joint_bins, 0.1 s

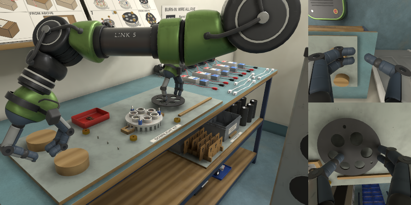R joints 12 5 69 39 -86 70, 463 -232 53, 0 -1 -100, 1 -100 1, 76, tips 0 -45 145, 12 48 147, -12 48 147. L joints 28 -19 106 -36 -68 -115, 313 413 135, 0 0 -100, 8 100 0, 18, tips 0 18 130, 12 -17 130, -12 -17 131. Torso joints 834. Base. Camera -129 582 425, 60 -71 -38, -76 -65 0

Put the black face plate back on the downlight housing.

121 124 139 129 127 138 124 128 128 128 128 128 128 128 128 128 128 128 128 128 128 128 35 128 128 128 128 128 128 128 128 128 128 128 128 128
